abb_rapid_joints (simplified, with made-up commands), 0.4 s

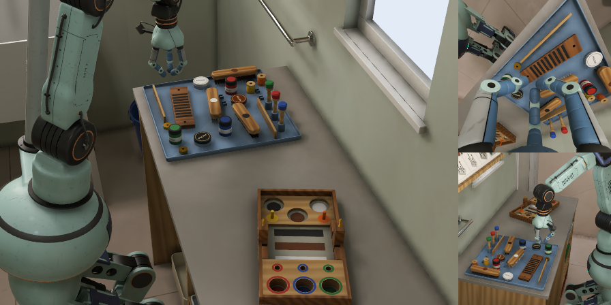R joints -43 1 109 -9 62 32, 290 261 164, 0 -1 -100, 96 27 0, 12, tips 0 -20 144, 9 6 142, -9 6 142. Torso joints 162. Base. Camera -55 -1416 1189, 24 75 -61, 95 -30 0
MoveAbsJ [-43.5,1.3,109.5,-9.1,61.7,31.6], v10, fine, tool0;
g_MoveTo 11.8;
Set_thumb [0.0,-19.9,144.0];
Set_index [9.3,5.6,142.2];
Set_middle [-9.3,5.5,142.2];
Set_torso [161.9];
Set_base [0.0,0.0,0.0];

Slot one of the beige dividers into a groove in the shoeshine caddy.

MoveAbsJ [-48.9,9.7,112.7,-10.9,51.1,53.7], v300, fine, tool0;
g_MoveTo 27.7;
Set_thumb [0.0,-21.9,146.1];
Set_index [19.3,11.6,146.2];
Set_middle [-19.3,11.5,146.2];
